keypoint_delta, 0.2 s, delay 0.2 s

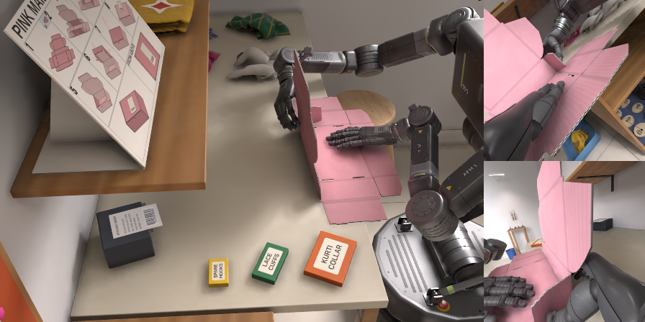R 165 907 1217, 50 61 -61, -62 -25 -75, 75, tips 15 1 124, 21 91 125, 4 90 125, -13 89 122, -28 90 109. L 329 992 1146, -31 95 3, 91 31 -26, 29, tips 55 -104 74, 27 -143 97, 4 -153 102, -17 -144 99, -40 -122 86. Base. Camera 1750, -2 66 75, 100 2 0

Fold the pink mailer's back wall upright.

R514522511474461426483463487t500515501i500489500m500492500r500492500l500493501 L494510500503498498529512490t500500500i500507508m501514513r500499496l500500501 B500500500
